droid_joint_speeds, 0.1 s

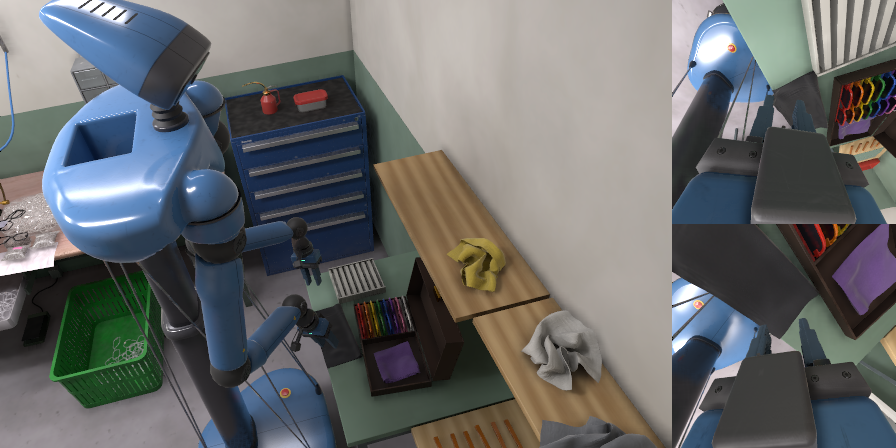R joints -51 -22 98 -20 -65 3, 286 -66 86, 37 -3 -93, 76 -57 31, 42. L joints 8 -24 107 16 -80 48, 293 186 118, 9 -25 -96, 84 -49 21, 30. Torso joints 841. Base. Camera 201 -1064 1463, 12 75 -66, 97 -24 -9

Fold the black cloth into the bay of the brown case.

[0.07, 0.27, -0.13, 0.17, -0.35, 0.38, 0.49, 0.00, 0.00, 0.00, 0.00, 0.00, 0.00, 0.68, 0.000, 0.000, 0.000, 0.00]
